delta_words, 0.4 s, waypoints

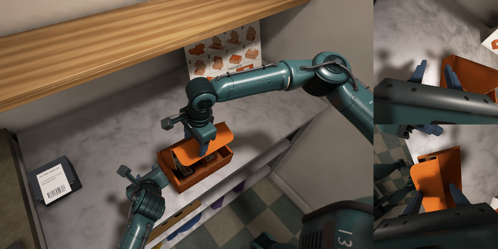R 46 556 362, 0 100 0, -55 0 83, 66. L -103 651 306, -17 69 70, 83 -29 48, 45. Base. Camera 751, 3 79 62, 100 -4 0

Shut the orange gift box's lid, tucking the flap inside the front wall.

R down 1 tipaway 0 L left 21 down 24 away 69 tipnear 14 cw 9 tipright 20 open 12 B500500500
